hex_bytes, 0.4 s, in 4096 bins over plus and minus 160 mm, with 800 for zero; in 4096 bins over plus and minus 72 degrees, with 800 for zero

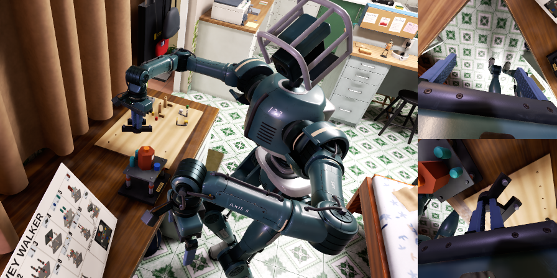R -174 714 943, 0 100 0, -84 0 54, 10. L 25 639 414, 0 100 0, -37 0 93, 110. Base. Camera 930, 9 62 78, 99 -15 0

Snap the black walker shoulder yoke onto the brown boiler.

9A85816708067F94BDFFF800800800800800800000800800800
